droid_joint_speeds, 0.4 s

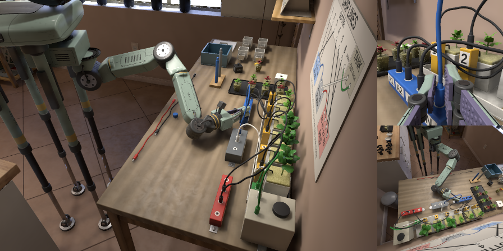R joints -1 107 123 89 150 101 -124, 898 -205 63, 88 47 -3, 47 -88 3, 10. Torso joints 585. Base. Camera 610 -1104 724, 4 78 -63, 100 -6 -1

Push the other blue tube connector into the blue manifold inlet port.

[-0.02, 0.06, -0.04, 0.03, -0.03, 0.01, 0.03, 0.83, 0.000, 0.000, 0.000, 0.000]
